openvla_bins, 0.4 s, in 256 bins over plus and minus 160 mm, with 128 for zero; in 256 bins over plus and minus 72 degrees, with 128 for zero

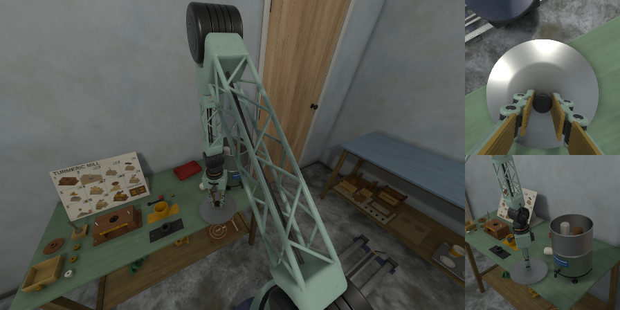R -91 289 940, 0 81 59, -99 -7 10, 32. Camera 1588, 0 -81 -59

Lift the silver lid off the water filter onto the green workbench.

128 129 128 128 128 128 86
